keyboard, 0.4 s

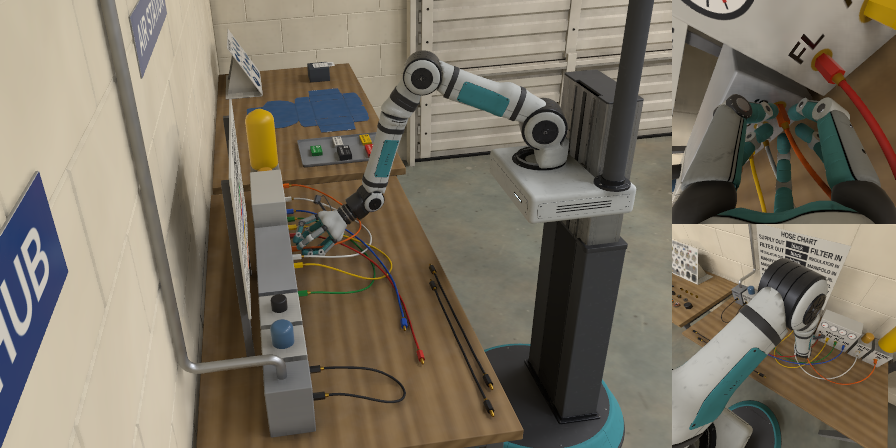R -156 1053 1743, -84 49 -24, 54 82 -20, 30, tips 0 -25 146, 21 -7 145, 14 18 145, -13 17 145, -21 -7 145. Base. Camera 1118, -3 49 87, 100 5 0

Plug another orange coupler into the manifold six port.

> d49 r48 k2 q4 l3 z14 thumb 0 1 -1 index -1 0 0 middle -1 -1 0 ring 0 -2 0 little 1 1 -1
